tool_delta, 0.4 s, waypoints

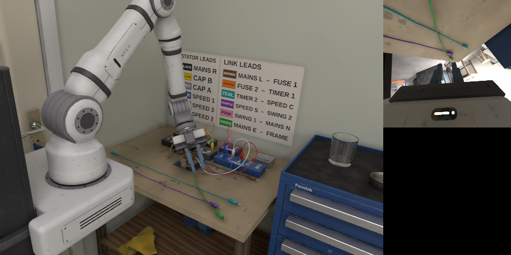R 40 502 920, 31 75 -59, 95 -28 16, 23. Base. Camera 602, 1 36 93, 100 -3 0

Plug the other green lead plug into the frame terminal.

R469506580492476448500 B500500500
